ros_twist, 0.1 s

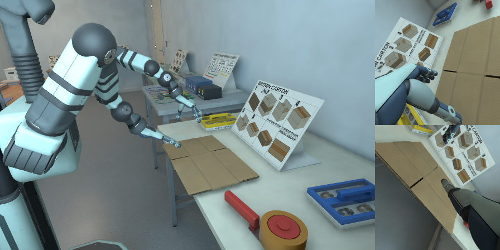R 391 -65 883, -1 -2 -100, 100 -1 -1, 23, tips 47 87 63, 22 117 86, 4 129 86, -15 121 82. L 573 83 929, -1 0 -100, -84 55 1, 81, tips 13 10 103, 18 -89 104, 3 -90 105, -11 -90 102. Base. Camera 277 -795 1282, 29 88 -38, 94 -33 -5

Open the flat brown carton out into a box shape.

right_twist: {linear: {x: -0.064, y: 0.079, z: -0.076}, angular: {x: 0.00, y: 0.00, z: 0.00}}
right_gripper: {position: 0.023}
right_thumb: {thumb_x: 0.000, thumb_y: 0.000, thumb_z: 0.000}
right_index: {index_x: 0.000, index_y: 0.000, index_z: 0.000}
right_middle: {middle_x: 0.000, middle_y: 0.000, middle_z: 0.000}
right_ring: {ring_x: 0.000, ring_y: 0.000, ring_z: 0.000}
left_twist: {linear: {x: 0.066, y: -0.036, z: -0.039}, angular: {x: 0.02, y: 0.01, z: -0.33}}
left_gripper: {position: 0.081}
left_thumb: {thumb_x: 0.000, thumb_y: 0.000, thumb_z: 0.000}
left_index: {index_x: 0.000, index_y: 0.000, index_z: 0.000}
left_middle: {middle_x: 0.000, middle_y: 0.000, middle_z: 0.000}
left_ring: {ring_x: 0.000, ring_y: 0.000, ring_z: 0.000}
cmd_vel: {linear: {x: 0.000, y: 0.000}, angular: {z: 0.00}}
